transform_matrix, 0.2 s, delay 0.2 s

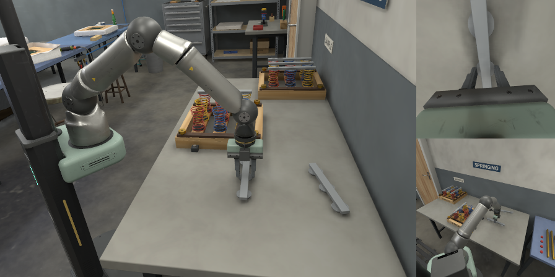R 358 -497 24, 0 0 -100, 65 -76 0, 39. Base. Camera -252 -1086 628, 54 69 -48, 76 -64 -6
matrix: 0.757 0.653 0.000 0.358 0.653 -0.757 0.000 -0.497 0.000 0.000 -1.000 0.024; gripper: 0.039
base: 0.000 0.000 0.000

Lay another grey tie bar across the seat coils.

matrix: 0.757 0.653 0.000 0.358 0.653 -0.757 0.001 -0.497 0.000 -0.001 -1.000 0.024; gripper: 0.000
